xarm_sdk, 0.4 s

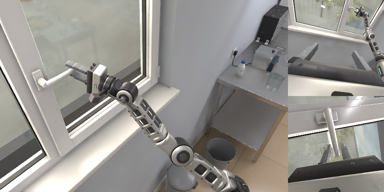R 629 -477 1671, 88 -39 27, -20 20 96, 28. L 416 329 1398, 50 -87 -7, -86 -50 5, 110. Camera 436 157 2093, -6 -74 -67, -100 9 -1
right.set_servo_cartesian([628.8, -477.0, 1670.6, 74.4, 5.4, 64.5])
right.set_gripper_position(220)
left.set_servo_cartesian([415.7, 328.8, 1398.5, 145.1, -85.2, -25.1])
left.set_gripper_position(850)

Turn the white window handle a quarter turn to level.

right.set_servo_cartesian([627.1, -475.3, 1669.7, 74.5, 5.6, 64.4])
right.set_gripper_position(422)
left.set_servo_cartesian([416.1, 328.4, 1398.5, 145.1, -85.1, -25.2])
